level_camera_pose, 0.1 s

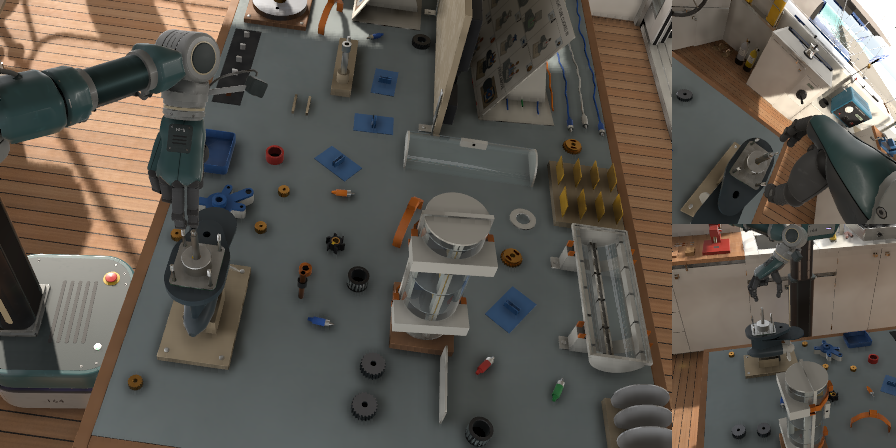R -148 838 696, 0 100 -1, -6 -1 -100, 65, tips 15 7 124, 23 87 125, 6 86 125, -10 40 66, -21 39 60. Camera 1163, 7 78 62, 100 -9 0
R463710424500600499494499400065t500500500i500500500m500500500r500500500l500500500

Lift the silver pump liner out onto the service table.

R463716418500600499490499400064i500501500
